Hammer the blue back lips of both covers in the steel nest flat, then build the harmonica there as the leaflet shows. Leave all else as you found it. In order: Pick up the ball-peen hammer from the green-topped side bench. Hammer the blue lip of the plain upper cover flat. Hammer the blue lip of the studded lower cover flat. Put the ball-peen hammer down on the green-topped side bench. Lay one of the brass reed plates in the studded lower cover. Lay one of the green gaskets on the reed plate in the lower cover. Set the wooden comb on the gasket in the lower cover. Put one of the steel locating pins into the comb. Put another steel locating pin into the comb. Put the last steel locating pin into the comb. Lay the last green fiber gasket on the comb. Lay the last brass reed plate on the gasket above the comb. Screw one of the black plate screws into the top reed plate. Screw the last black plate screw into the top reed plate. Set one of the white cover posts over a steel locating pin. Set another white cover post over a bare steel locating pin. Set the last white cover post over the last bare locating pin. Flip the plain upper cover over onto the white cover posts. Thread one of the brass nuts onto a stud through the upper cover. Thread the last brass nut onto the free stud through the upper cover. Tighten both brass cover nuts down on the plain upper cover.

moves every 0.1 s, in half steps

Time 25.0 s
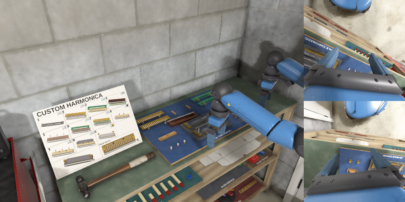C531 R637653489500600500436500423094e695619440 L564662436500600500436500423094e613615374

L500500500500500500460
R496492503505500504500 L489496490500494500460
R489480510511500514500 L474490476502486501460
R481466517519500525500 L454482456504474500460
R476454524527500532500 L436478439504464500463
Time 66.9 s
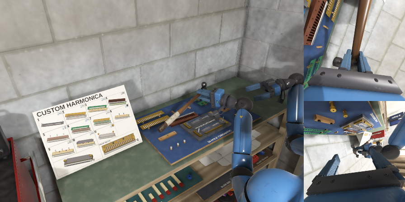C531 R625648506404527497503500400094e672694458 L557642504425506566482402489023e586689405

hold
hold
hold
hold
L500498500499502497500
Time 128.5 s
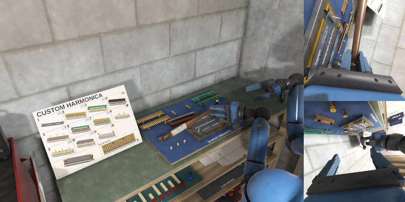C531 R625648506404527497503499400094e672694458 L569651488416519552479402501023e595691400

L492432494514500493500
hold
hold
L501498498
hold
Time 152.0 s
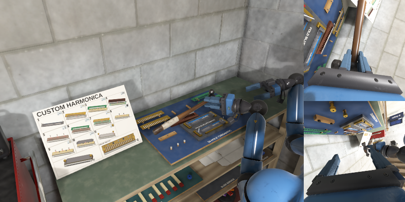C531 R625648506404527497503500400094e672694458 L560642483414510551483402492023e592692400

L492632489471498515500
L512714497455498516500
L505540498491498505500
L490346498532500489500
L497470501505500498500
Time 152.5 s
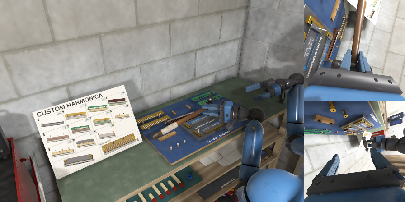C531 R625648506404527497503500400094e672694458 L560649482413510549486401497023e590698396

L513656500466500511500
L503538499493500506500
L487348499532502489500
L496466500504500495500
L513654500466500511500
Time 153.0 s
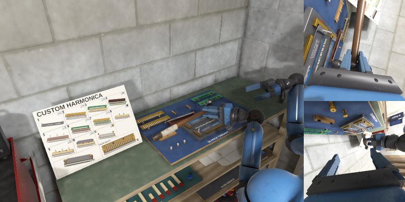C531 R625648506404527497503500400094e672694458 L560655482414513549486401502023e590699396

L503536499495500506500
L488348497532502489500
L496468500504500495500
L513656500466498511500
L503536499495500506500
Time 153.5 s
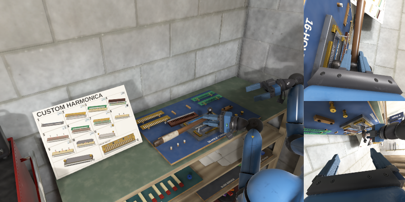C531 R625648506404527497503500400094e672694458 L561667482413512547491401509023e589703391

L488348497532502489500
L496466500504500497500
L513654500466500511500
L503538499493500506500
L488348497532500489500
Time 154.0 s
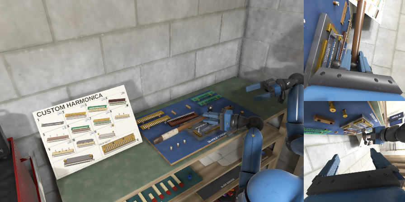C531 R625648506404527497503500400094e672694458 L561664482413511548490401506023e589703392

L496468500504500497500
L513656500466500511500
L503538499495500506500
L488348497532500489500
L496466500504500495500
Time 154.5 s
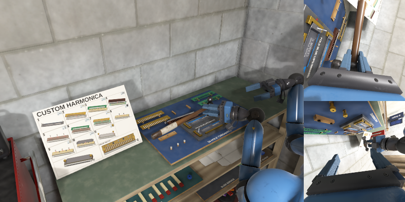C531 R625648506404527497503500400094e672694458 L560652482414511549487401499023e590698396

L513656500466500511500
L503538499494500508500
L487348499531502490500
L496468500504500495500
L514656498466498511500
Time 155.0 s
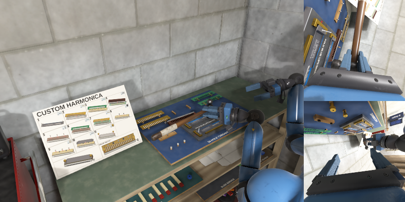C531 R625648506404527497503500400094e672694458 L560655482414513549486401502023e590699395

L504538500493500506500
L486324498537502487500
L484326497535500488500
L495434496514500498500
L501492498
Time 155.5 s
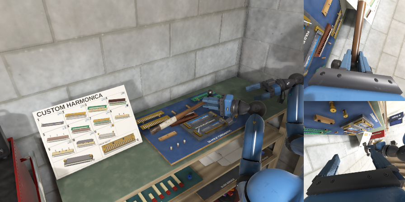C531 R625648506404527497503500400094e672694458 L559642482414509550485402491023e591693400

hold
hold
hold
L501496498500498504500
L503518499494498508500
L513636501472500509500
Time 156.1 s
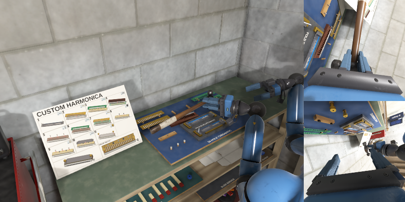C531 R625648506404527497503500400094e672694458 L559643482413508549487401493023e591695399

L516716499458500509500
L501540498494500504500
L489344499529502494500
L497468501504500497500
L512658499469500505500
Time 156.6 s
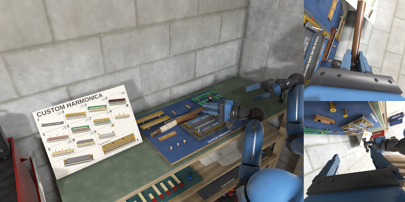C531 R625648506404527497503500400094e672694458 L560655482414511549488401502023e590699395

L503536499495500506500
L489346499529500496500
L496466500504500497500
L511656496470500503500
L503538499494500504500
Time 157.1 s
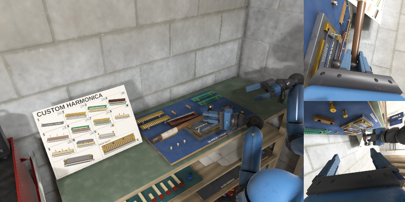C531 R625648506404527497503500400094e672694458 L561662482413512549490401506023e589704391

L489346499529500496500
L496466500504500497500
L512658497470500503500
L503538499496500505500
L489346499529500496500
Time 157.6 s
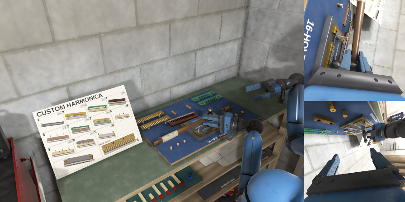C531 R625648506404527497503500400094e672694458 L561667481413510548492401507023e589703391

L497466501504500497500
L512656497469500505500
L503540499493500506500
L489346499529500494500
L496466500504500497500
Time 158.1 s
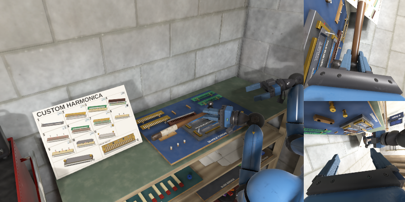C531 R625648506404527497503500400094e672694458 L560652482413509549489401499023e590698396

L512656497471500506500
L503538499496500505500
L489346499528502493500
L496466500504500497500
L512658499471500506500
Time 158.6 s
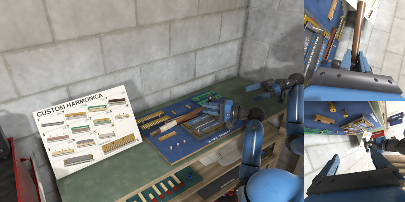C531 R625648506404527497503500400094e672694458 L560655482413511549488401502023e590699395

L503538499496500505500
L489344499529500496500
L497466501503500499500
L512658497469500505500
L503540499496500505500
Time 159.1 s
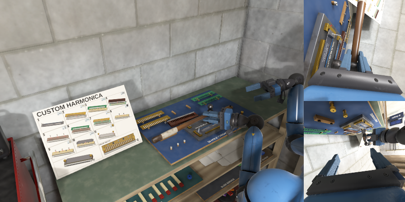C531 R625648506404527497503500400094e672694458 L561667482413511548492401509023e589704391

L487322499534500494500
L485322499530500492500
L497432496
L501492498503500504500
hold
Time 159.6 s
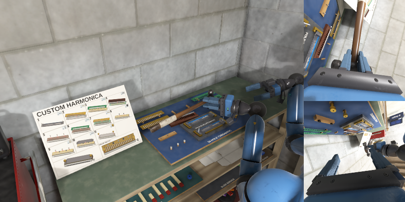C531 R625648506404527497503500400094e672694458 L559641482413506550488401492023e591694399

hold
hold
L499498497501500498500
L501522498496500498500
L508638502473500505500
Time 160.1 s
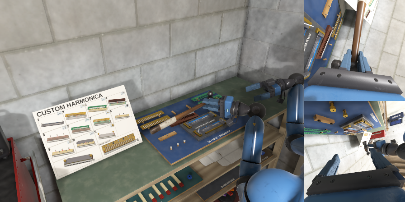C531 R625648506404527497503500400094e672694458 L559647482413509549488401496023e591695399

L516718503457500511500
L503542499492500503500
L490348498529502489500
L497468501504500497500
L512656499469498510500
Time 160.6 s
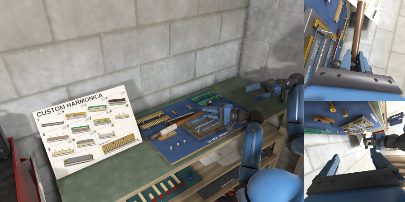C531 R625648506404527497503500400094e672694458 L561663482413513548489401507023e590699395

L503536499495500506500
L490348498529502489500
L496468500504500497500
L512656499469500510500
L503536499495500506500
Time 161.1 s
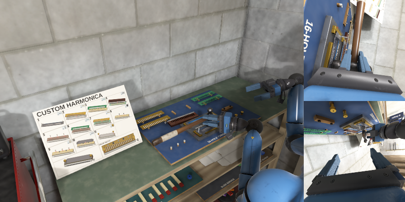C531 R625648506404527497503500400094e672694458 L561667482413511548492401509023e589704391

L490348498529500489500
L496468500504500497500
L512656499467500509500
L503536499495500506500
L489348499531500490500
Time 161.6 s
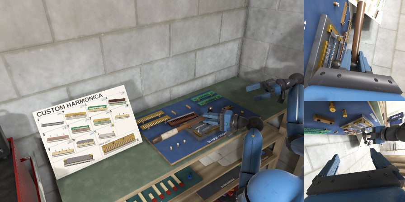C531 R625648506404527497503500400094e672694458 L560658482413510549490401503023e589703392

L497466501504500497500
L512656499467500509500
L503538499495500506500
L488348497531500490500
L496466500504500495500
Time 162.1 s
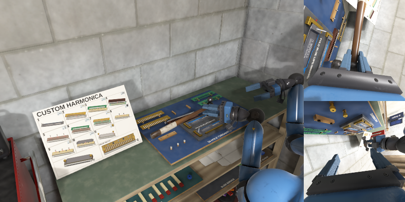C531 R625648506404527497503500400094e672694458 L560652482413510549488401499023e590698396

L513658500467500509500
L503538499495500506500
L490348498530502492500
L496466500504500495500
L512656499468500507500
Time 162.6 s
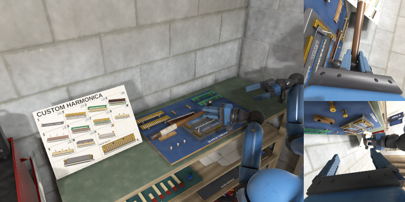C531 R625648506404527497503500400094e672694458 L561662482413513548489401506023e590699395

L503538499493500506500
L490348498530500492500
L497466501505500498500
L512656499469500510500
L503538499495500506500
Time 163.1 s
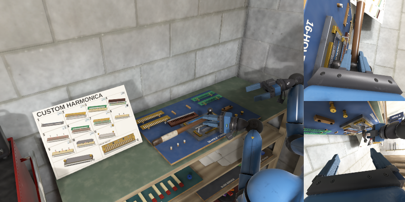C531 R625648506404527497503500400094e672694458 L561667482413510548493401507023e589704391

L487324499534500489500
L486324498532500489500
L495434496
hold
hold
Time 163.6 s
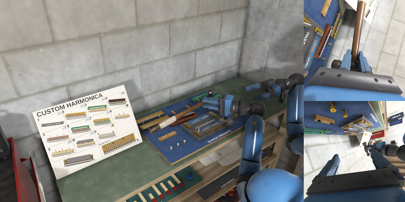C531 R625648506404527497503500400094e672694458 L559642482414508550486401492023e591694399

L501498498502500501500
hold
hold
hold
L501498498497500501500
L504520497491500500500
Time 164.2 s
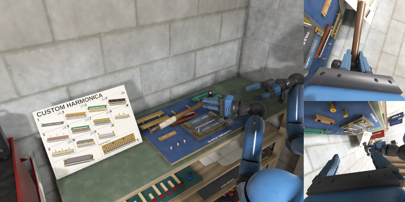C531 R625648506404527497503500400094e672694458 L559642481414509550486401493023e591694399

L513636501469500505500
L516716503455500510500
L503540499494500504500
L491346496530502492500
L496470498504500497500
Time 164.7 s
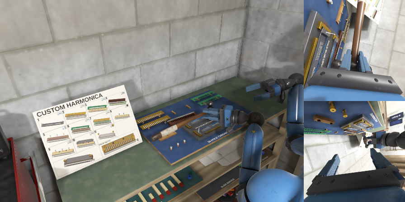C531 R625648506404527497503500400094e672694458 L560652482414512549487401501023e590698396

L511658501467500509500
L502536501495500506500
L490346498531500490500
L496466500504500497500
L512656499467500509500
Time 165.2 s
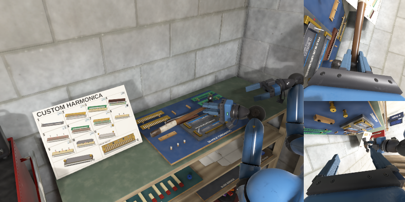C531 R625648506404527497503500400094e672694458 L560655482414514549486401505023e590699396

L503538499496500505500
L491346496531500490500
L496466500504500497500
L511656501467500509500
L503538499495500506500
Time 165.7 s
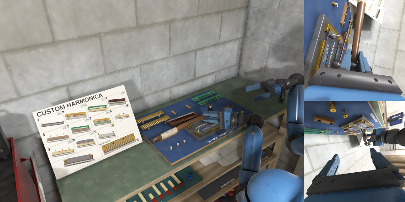C531 R625648506404527497503500400094e672694458 L561668482413514548490401512023e589704391

L491346496530500492500
L496466500504500495500
L511658501468500507500
L503538499495500506500
L491346496530500492500
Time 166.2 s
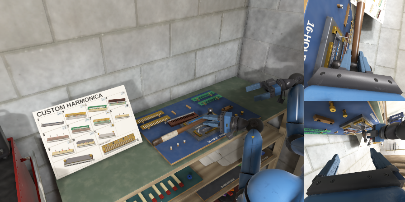C531 R625648506404527497503500400094e672694458 L561664481413513548490401509023e589703392

L496466500504500497500
L511656501469500510500
L503540499495500506500
L491346496531500490500
L497466501504500495500
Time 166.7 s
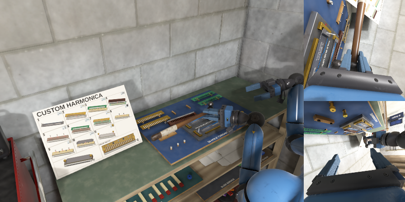C531 R625648506404527497503500400094e672694458 L560652481414512549487401501023e591698396

L511658501467500509500
L501540498495500506500
L489346495530502492500
L497466501504500497500
L513656501468498507500
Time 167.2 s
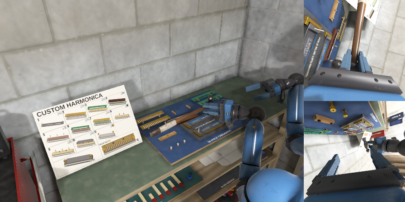C531 R625648506404527497503500400094e672694458 L560655482414514549486401504023e590699395

L503540499494500504500
L486322496536502490500
L486322496535500492500
L496432494
L501492498
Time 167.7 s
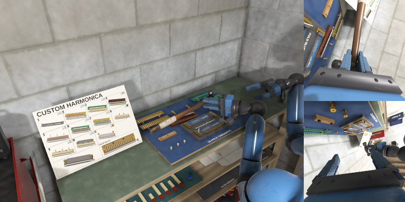C531 R625648506404527497503500400094e672694458 L559642481414510550485401494023e591693400

hold
hold
L501498498
hold
hold
L499498497497502496500
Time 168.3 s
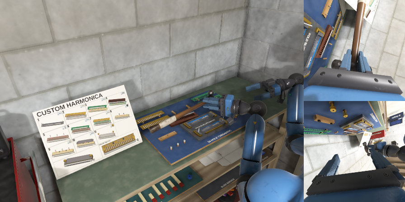C531 R625648506404527497503500400094e672694458 L559642481414511550485401495023e591694399

L502522496492502494500
L510636502469500505500
L514714507453500515500
L502540501491500505500
L490346493532500489500
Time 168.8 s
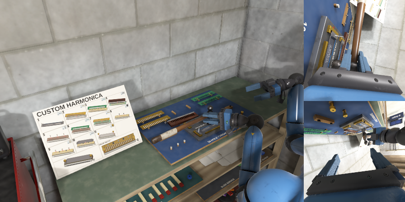C531 R625648506404527497503500400094e672694458 L560658481414516549486401508023e589702393

L498468499504500495500
L512656503466500511500
L502538501495500506500
L490348493532500489500
L496466498504500495500
